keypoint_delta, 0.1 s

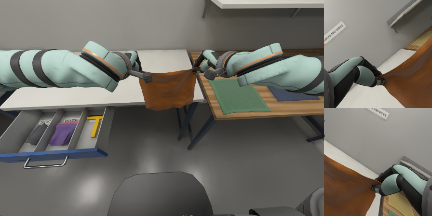R 125 249 346, -33 88 35, -5 -38 92, 0, tips 13 35 104, 18 43 105, 4 41 105. L -80 249 335, 15 91 38, 5 38 -92, 0, tips 13 -33 105, 17 -41 105, 5 -39 106. Base. Head -3 45. Camera 1313, 1 82 57, 100 -1 0

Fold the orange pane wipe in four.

R499520497501501498501501498t501514494i499491495m500495498 L500520497501501499501501499t502480492i499512494m500506496 B500500500
